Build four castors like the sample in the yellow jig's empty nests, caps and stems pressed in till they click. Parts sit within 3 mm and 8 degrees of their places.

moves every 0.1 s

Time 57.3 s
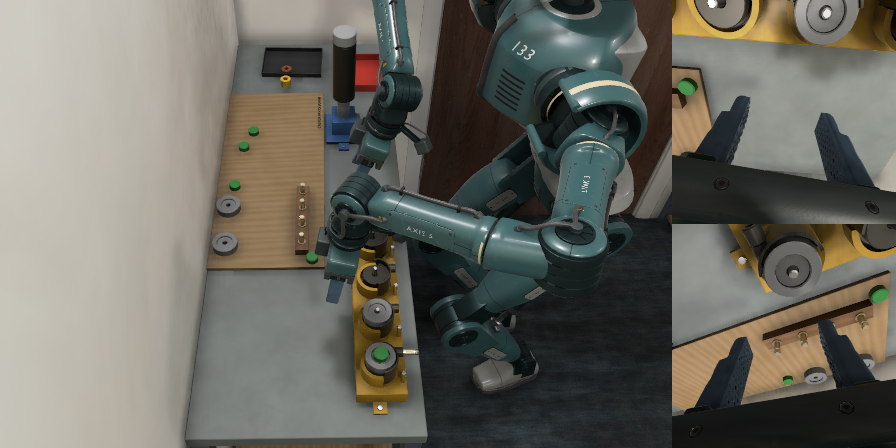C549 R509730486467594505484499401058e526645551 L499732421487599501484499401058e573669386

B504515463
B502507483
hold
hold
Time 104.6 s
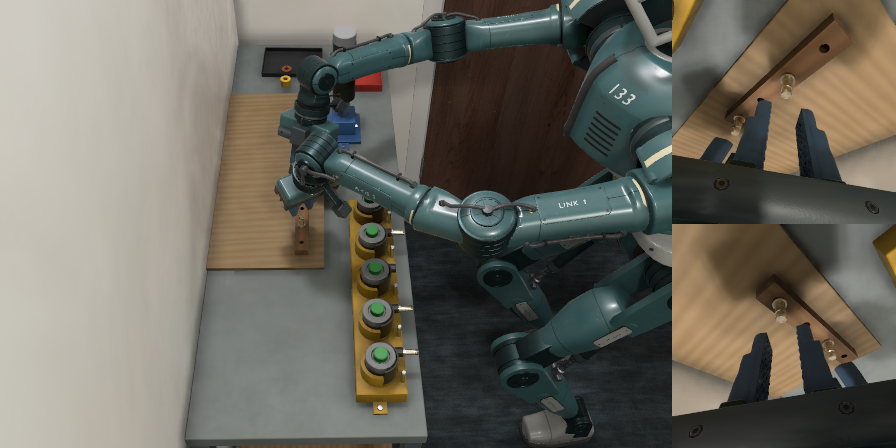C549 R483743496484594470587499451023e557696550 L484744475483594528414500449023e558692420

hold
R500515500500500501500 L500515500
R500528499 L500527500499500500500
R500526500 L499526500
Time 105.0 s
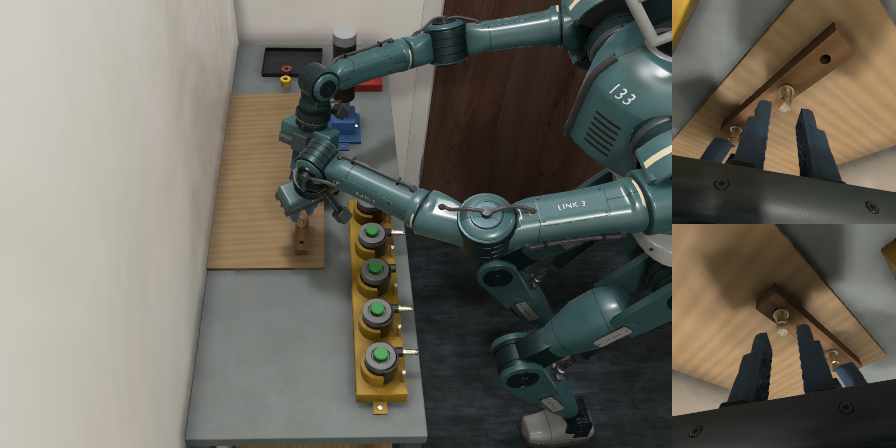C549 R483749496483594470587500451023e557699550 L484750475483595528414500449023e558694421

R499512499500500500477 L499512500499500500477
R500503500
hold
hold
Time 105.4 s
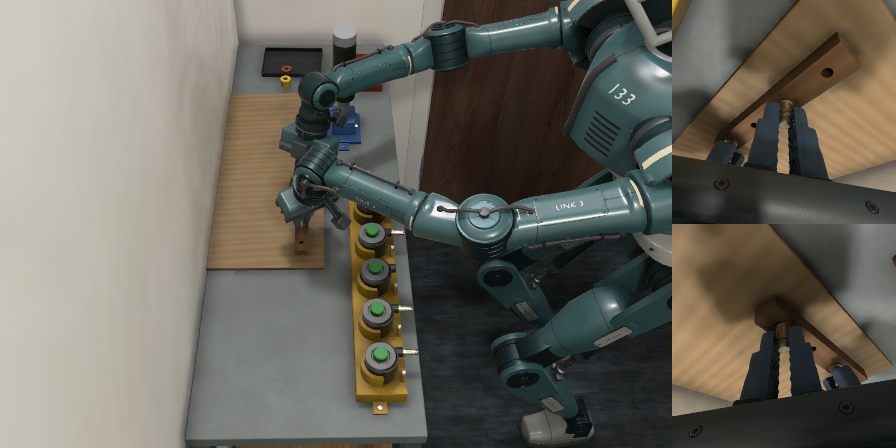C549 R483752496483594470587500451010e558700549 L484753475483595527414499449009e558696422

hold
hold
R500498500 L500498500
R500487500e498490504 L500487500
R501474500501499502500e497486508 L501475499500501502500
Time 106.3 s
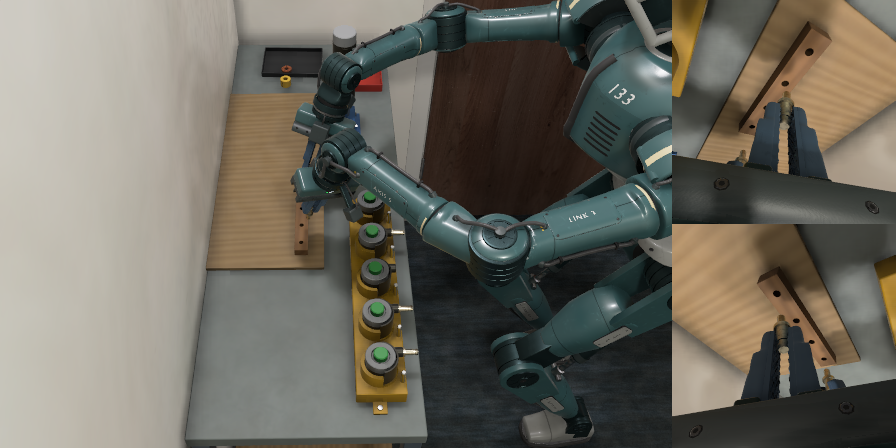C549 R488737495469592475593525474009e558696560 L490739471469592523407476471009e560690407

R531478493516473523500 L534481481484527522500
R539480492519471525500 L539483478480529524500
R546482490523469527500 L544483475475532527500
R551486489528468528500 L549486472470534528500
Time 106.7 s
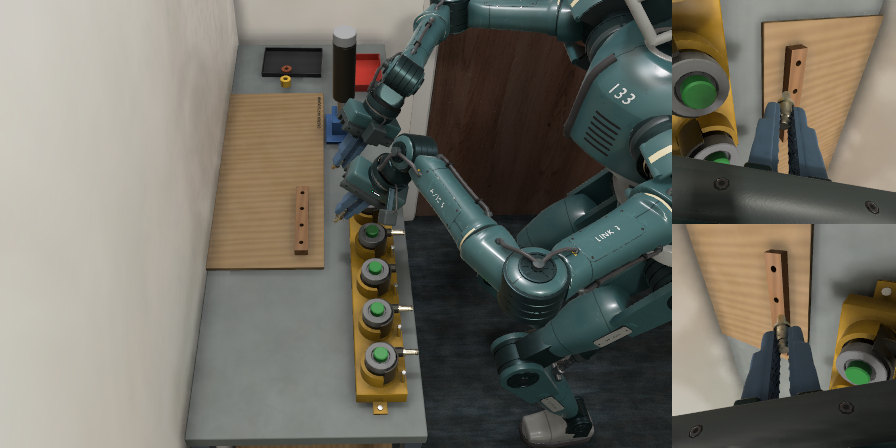C549 R505729492444581483577558525009e561693571 L507732460444582514421443524009e568685387

R553493488532469528500 L551491470466533528500
R553500489534471527500 L551498469464530527500
R551509489536474525500e490490477 L550507470461527526500
R546519490538477524500e486492464 L546516472460524525500
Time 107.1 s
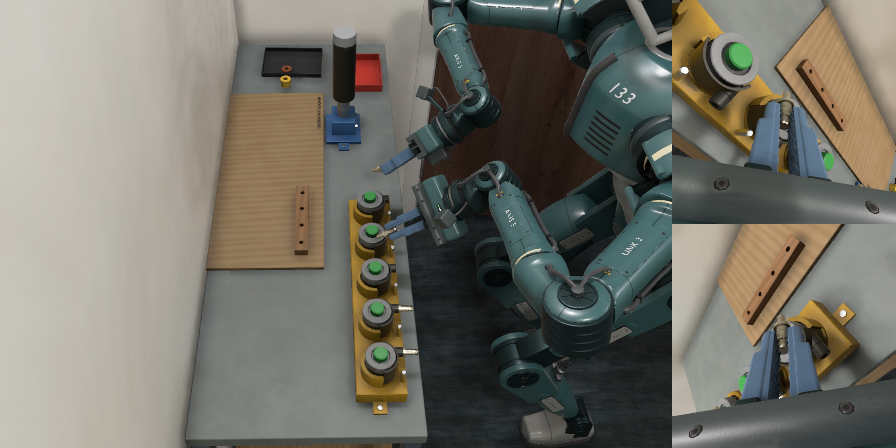C549 R527730488421561492533553578009e559688568 L528732448421560505466449579009e579682372

R537531492540480523500 L538528476459521523500e505516497
R528538494539483522500 L528536482460517520500e495523507
R516538497535486519500 L517537491465513517500e491531514
R507532499527491514500 L507531496474509513500e498536512
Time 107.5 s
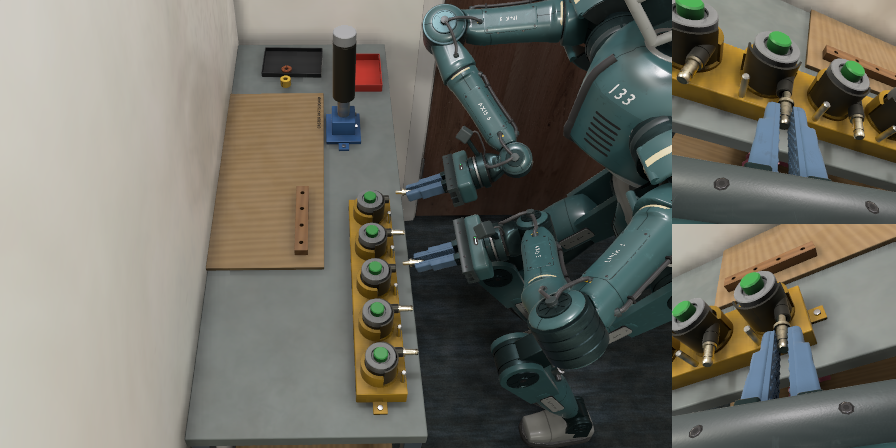C549 R537745486407537498501509600009e555690547 L539746441407538499496493600009e579691374

R499519500515496507500 L499518499486504508500e503526504
R496506499 L495505499e504510498
R496501500 L495500500500500500500e503502498
R498500501500500500500
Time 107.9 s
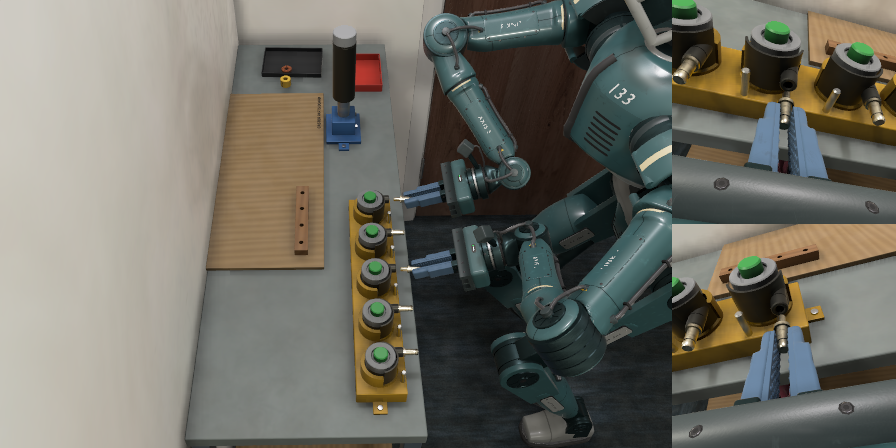C549 R535748485406534499499501600009e555691542 L537749441406534498498500600009e580698374

hold
R500500500
R499500500 L500499500
R497500499 L497498500
R494499500500499499500 L495498501
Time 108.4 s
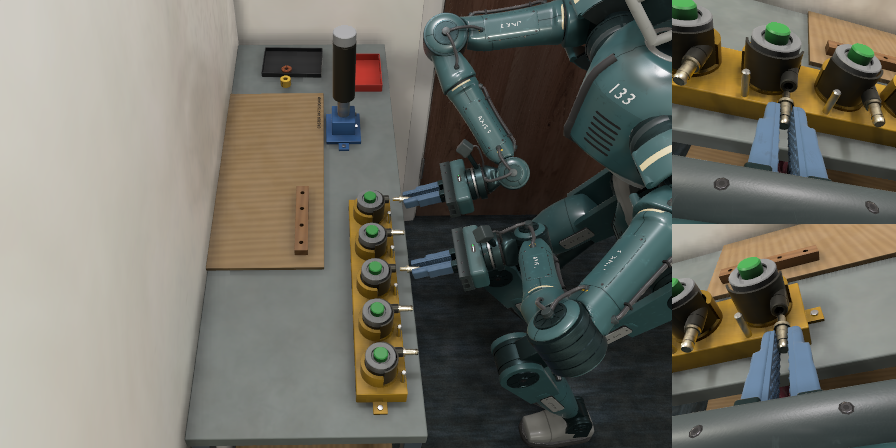C549 R535748485406533499499501600009e555691542 L537748441406534498498500600009e580698374

R493499500 L494499500
R493499500 L493500500
R493500499 L493500499
R494500500 L494499500500500501500
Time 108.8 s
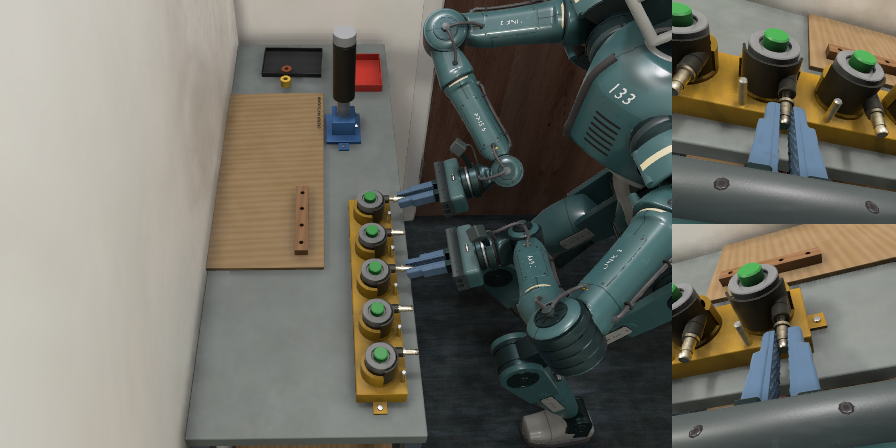C549 R532748485406534498498501600009e555690543 L534748441406534498498500600009e580697374

R497500500
R499500500
L499500500
hold
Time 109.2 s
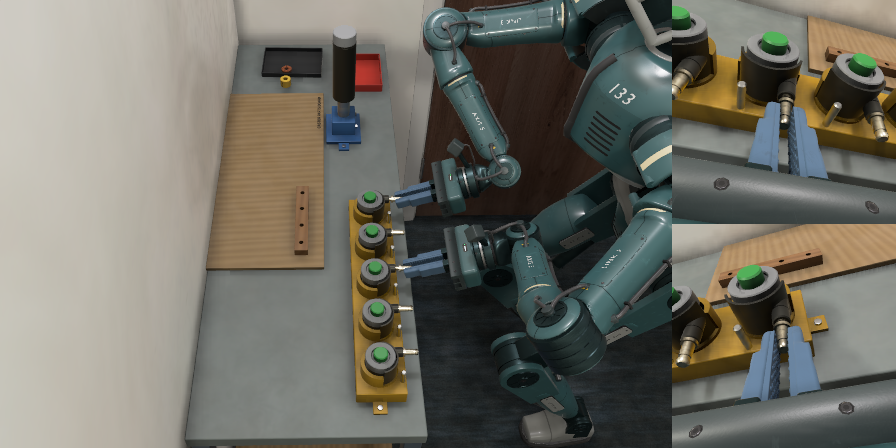C549 R531748485406534498498501600009e555689544 L533748441406533498498500600009e580697374

R498500500 L498500500
R494501500 L494500500
R489501500500501501500 L488501499
R487501500 L486502499
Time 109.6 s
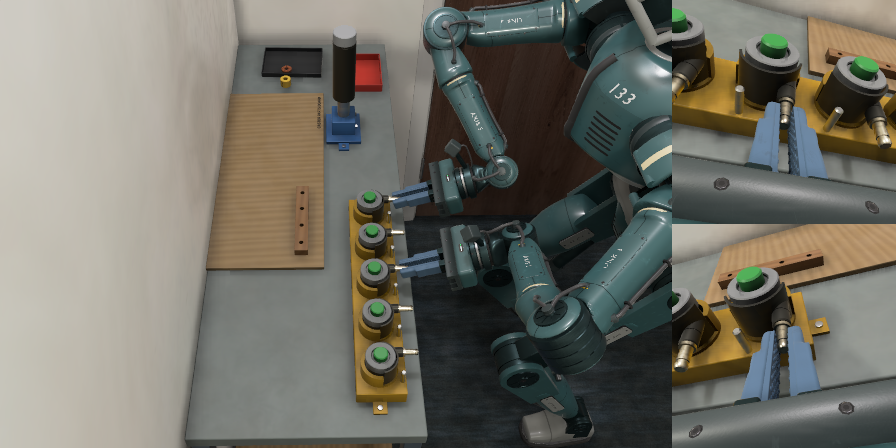C549 R530748485406534498498501600009e555689544 L532748441406533498498500600009e580697375

R483502500 L483502499
R480503500500500500500 L481503499
R480503500 L481503499
R481503500 L482503499
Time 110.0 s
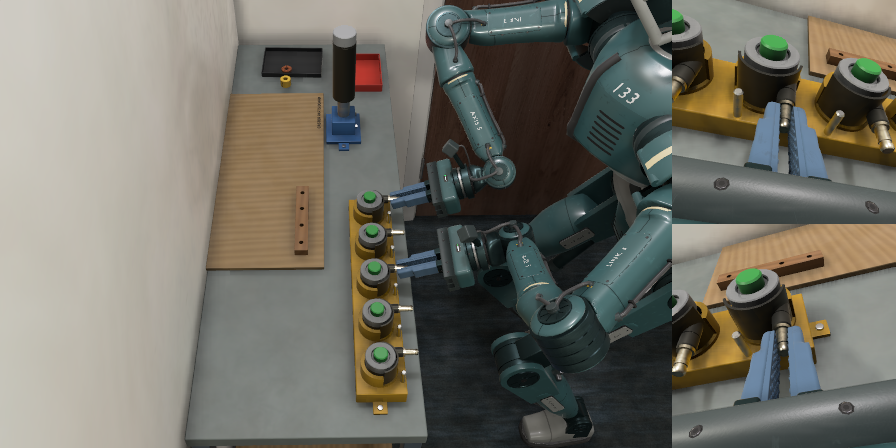C549 R529748485406534498498500600009e555689544 L531748441406534498498500600009e580696375

R484503500 L485502499
R492501500 L493501499
R499500501 L500499499
R499499501 L500499500
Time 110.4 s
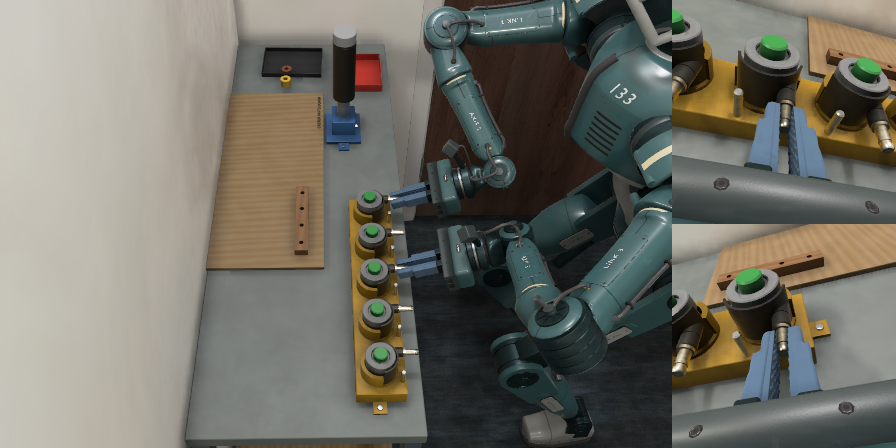C549 R529748485406534498498500600009e555689544 L531748441406534498498500600009e580697374

hold
hold
R500500500500500500500 B500500500
hold
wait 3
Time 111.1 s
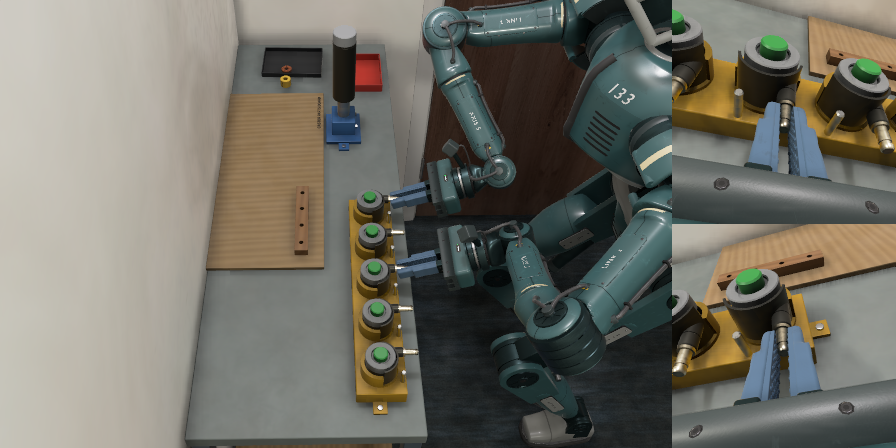C549 R529748485406535498498501600009e555689544 L531748441406534498498500600009e580697374

R500500500500500500510 L499500500500500500510
R500500500500500500509 L499500500500500500509
hold
hold
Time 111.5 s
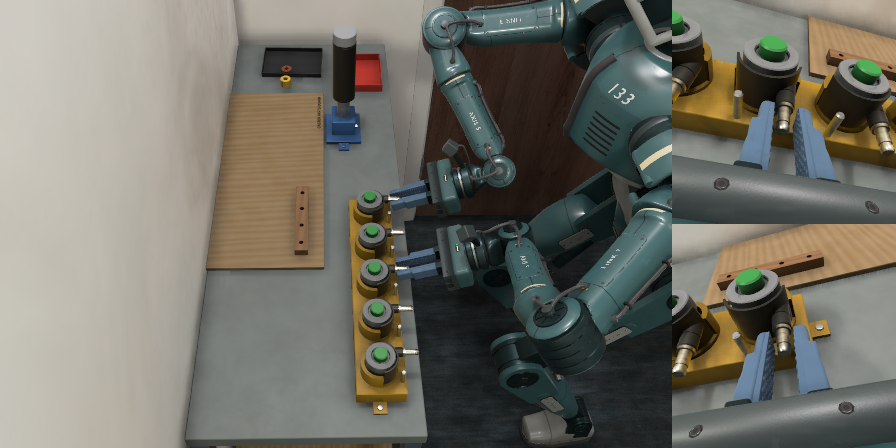C549 R529748485406535498498500600018e555689544 L530748441406534498498500600018e580697374

R503493500500500501500 L504493500
R508480501 L510480500
R510465501 L511465501
R507455501 L507455501
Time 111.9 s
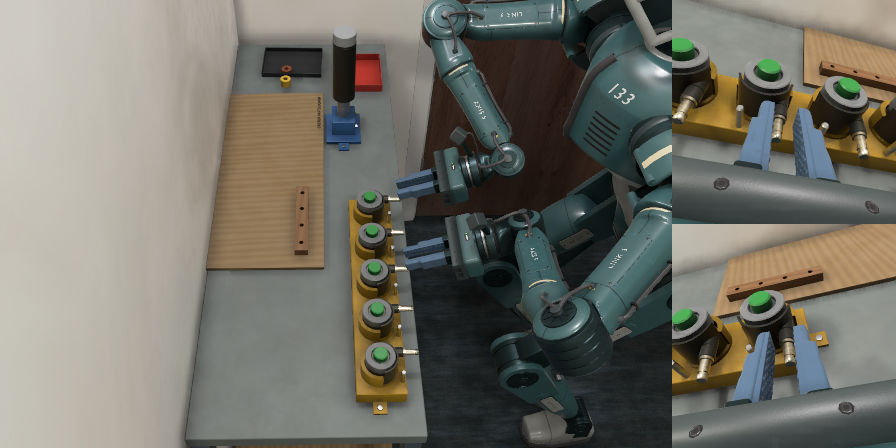C549 R532738485406534498498501600018e554685546 L534738441406534498498500600018e581694372

R504455500500501500527 L504455500500500500527
R503464500 L503464500e501480497
R503476500500500500500 L502477500
R501489500 L501489501
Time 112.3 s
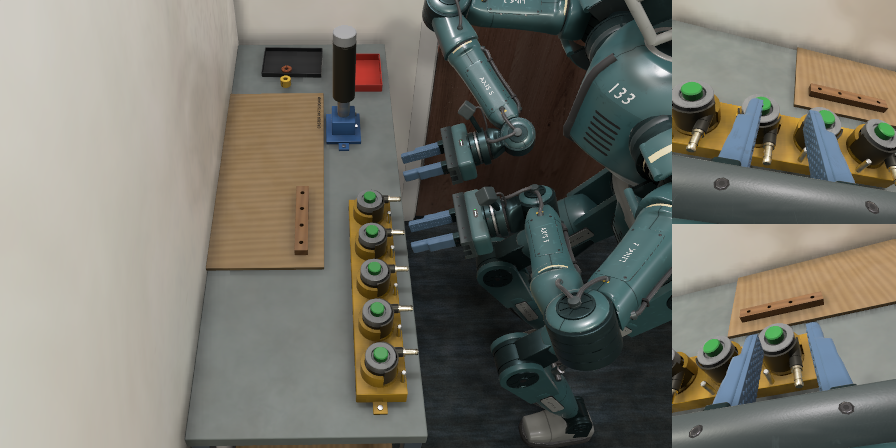C549 R533724485406534498498501600043e554676548 L535725441406534498498500600041e581686370

L500498500
hold
hold
hold
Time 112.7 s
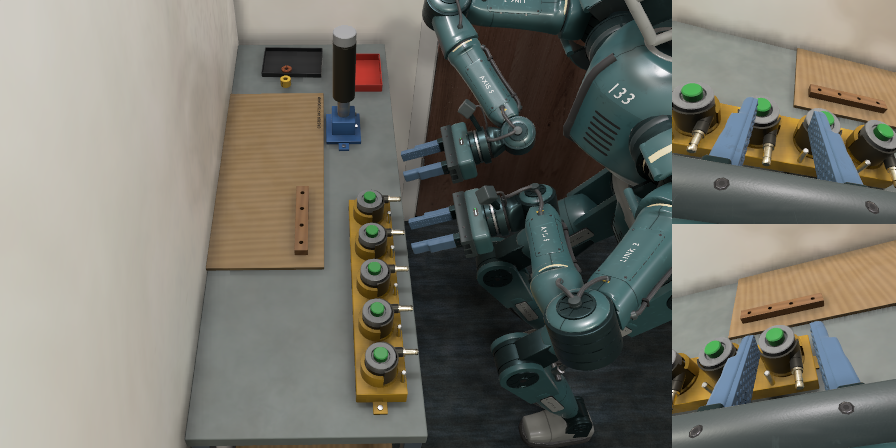C549 R533724485406534498499501600045e554676548 L535725441406534498498500600045e582685370

hold
hold
hold
hold
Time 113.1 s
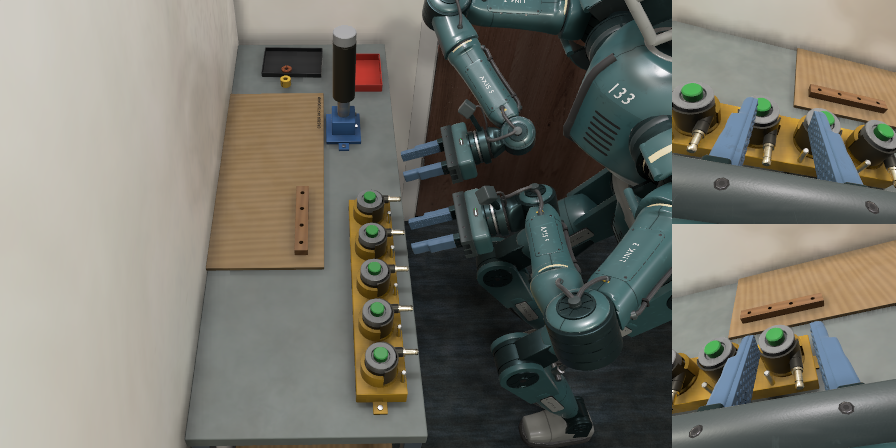C549 R533724485406534498499501600045e554676548 L535725441406534498498500600045e581685370

hold
hold
hold
hold
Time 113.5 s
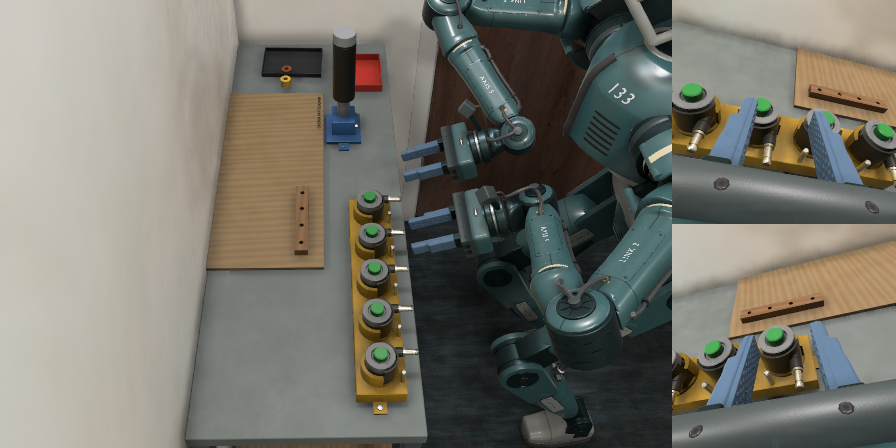C549 R533724485406534498499501600045e554676548 L535725441406534498498500600045e581685370

done
